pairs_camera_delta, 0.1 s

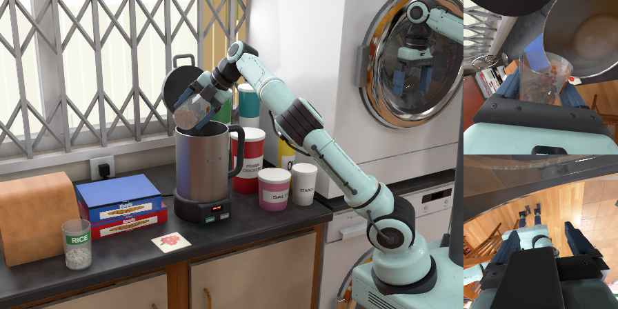R 526 -192 1692, -2 93 36, 88 -16 46, 94. L -116 -111 1597, -65 66 38, 73 69 5, 73. Camera 813, 2 -93 -36

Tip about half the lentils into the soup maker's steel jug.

R: position x=+0 y=+0 z=+0 | L: position x=+0 y=+0 z=+0 grip=-13
